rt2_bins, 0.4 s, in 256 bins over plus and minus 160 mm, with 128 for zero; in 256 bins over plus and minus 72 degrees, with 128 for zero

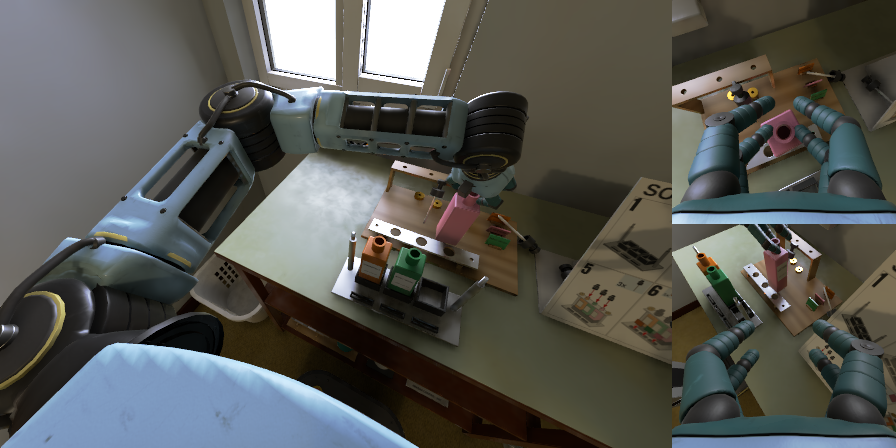R 398 -305 252, 46 62 -64, 80 -59 0, 60, tips 19 -38 131, 19 38 131, -19 38 131, -19 -38 131. L 559 -70 200, 61 -24 -76, -37 -93 -1, 18, tips 19 17 131, 19 -17 131, -19 -19 132, -19 19 132. Base. Camera 122 32 507, 57 28 -77, 44 -90 0

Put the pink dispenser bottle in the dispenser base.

0 128 128 128 128 128 128 119 128 128 128 128 128 128 128 128 128 128 128 128 89 126 131 128 128 81 213 128 128 128 128 128 128 128 129 128 128 128 128 128 128 128
